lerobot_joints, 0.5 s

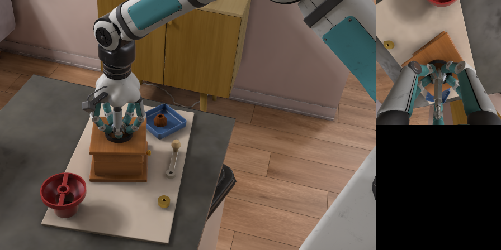R joints -4 49 82 0 50 51, 684 50 128, 0 0 -100, 68 -73 0, 34, tips 0 -24 147, 23 -8 146, 15 20 147, -16 21 147, -24 -7 147. Torso joints 863. Camera 68 660 868, 43 -63 -65, -78 -62 7
{"j1.pos": -4.4, "j2.pos": 48.7, "j3.pos": 81.8, "j4.pos": 0.2, "j5.pos": 49.5, "j6.pos": 51.5, "grip.pos": 22, "thumb_x.pos": 0.0, "thumb_y.pos": -24.3, "thumb_z.pos": 147.2, "index_x.pos": 23.0, "index_y.pos": -7.6, "index_z.pos": 146.3, "middle_x.pos": 15.1, "middle_y.pos": 19.8, "middle_z.pos": 147.0, "ring_x.pos": -15.6, "ring_y.pos": 20.9, "ring_z.pos": 147.4, "little_x.pos": -23.8, "little_y.pos": -7.5, "little_z.pos": 146.9, "t1.pos": 862.6}

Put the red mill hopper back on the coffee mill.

{"j1.pos": -4.4, "j2.pos": 48.6, "j3.pos": 81.8, "j4.pos": 0.2, "j5.pos": 49.5, "j6.pos": 51.4, "grip.pos": 29, "thumb_x.pos": 0.0, "thumb_y.pos": -31.2, "thumb_z.pos": 146.5, "index_x.pos": 29.2, "index_y.pos": -9.1, "index_z.pos": 145.9, "middle_x.pos": 18.9, "middle_y.pos": 26.1, "middle_z.pos": 146.2, "ring_x.pos": -18.2, "ring_y.pos": 25.3, "ring_z.pos": 146.5, "little_x.pos": -28.9, "little_y.pos": -9.6, "little_z.pos": 146.5, "t1.pos": 862.6}
